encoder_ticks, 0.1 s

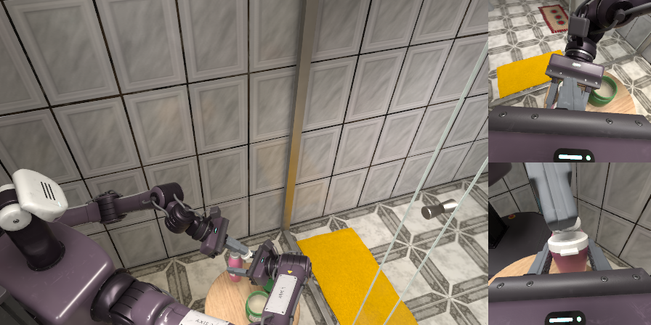R joints -3 104 -18 104 -35 73 -147, 378 -300 535, -8 92 -39, 100 9 0, 51. L joints 61 -13 -58 93 -62 -42 -97, 379 -328 620, 26 -80 -54, -95 -30 0, 0. Torso joints 229. Camera -132 -608 1530, 64 34 -69, 46 -89 -1
2009,3236,1843,3237,1646,2876,374,51,2747,1898,1389,3108,1342,1565,947,0,229

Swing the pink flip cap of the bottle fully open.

2010,3237,1841,3238,1645,2875,373,47,2763,1903,1412,3129,1296,1569,989,0,229
